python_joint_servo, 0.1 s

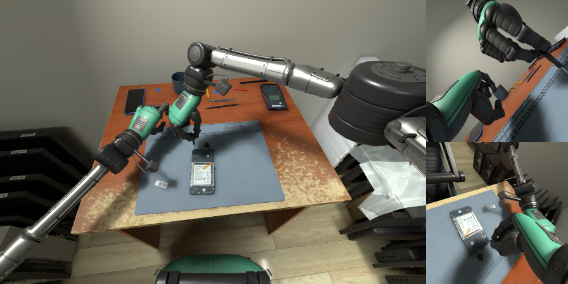R joints 91 8 -92 63 112 -79 -68, 481 61 846, -2 -20 -98, -53 83 -16, 0, tips 16 38 124, 21 50 122, 4 48 119, -9 33 67, -19 34 62. L joints 10 38 -23 106 -14 -4 41, 578 161 825, 73 -24 -63, -54 37 -76, 10, tips 17 -29 107, 18 -65 108, 7 -44 74, -10 -41 65, -21 -40 59. Torso joints 217. Base. Head 0 44. Camera 148 0 1258, 60 0 -80, 0 -100 0
right.servo_j([1.583, 0.138, -1.597, 1.104, 1.963, -1.384, -1.192])
right.gripper.move(0.000)
right.move_thumb(0.016, 0.038, 0.124)
right.move_index(0.021, 0.050, 0.122)
right.move_middle(0.004, 0.048, 0.119)
right.move_ring(-0.009, 0.033, 0.067)
right.move_little(-0.019, 0.034, 0.062)
left.servo_j([0.171, 0.672, -0.394, 1.843, -0.242, -0.063, 0.720])
left.gripper.move(0.010)
left.move_thumb(0.017, -0.029, 0.107)
left.move_index(0.018, -0.065, 0.108)
left.move_middle(0.007, -0.044, 0.074)
left.move_ring(-0.010, -0.041, 0.065)
left.move_little(-0.021, -0.040, 0.059)
torso.move(0.217)
base.move(0.000, 0.000, 0.000)
head.move(0.003, 0.766)

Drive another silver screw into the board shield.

right.servo_j([1.579, -0.020, -1.588, 0.901, 1.934, -1.632, -1.674])
right.move_thumb(0.016, 0.044, 0.122)
right.move_index(0.020, 0.047, 0.121)
right.move_middle(0.005, 0.046, 0.118)
right.move_ring(-0.009, 0.032, 0.068)
right.move_little(-0.019, 0.033, 0.063)
head.move(0.004, 0.766)
